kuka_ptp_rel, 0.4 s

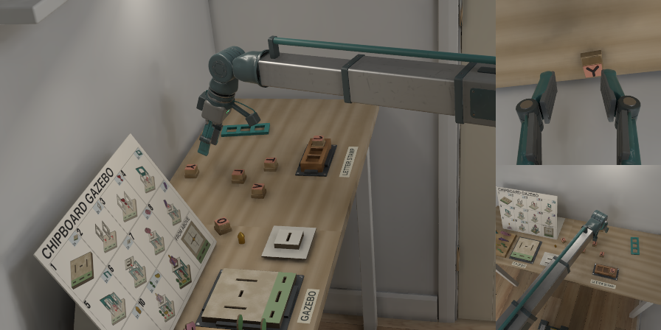R joints 19 88 220 192 5 -67 -13, 956 -293 883, 36 -4 -93, 12 99 0, 44. Torso joints 638. Base. Camera 308 1369 1805, 28 -83 -49, -96 -25 -11

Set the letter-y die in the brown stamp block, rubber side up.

PTP_REL {A1 -0.31, A2 -1.13, A3 8.4, A4 8.7, A5 1.59, A6 0.79, A7 -4.74}
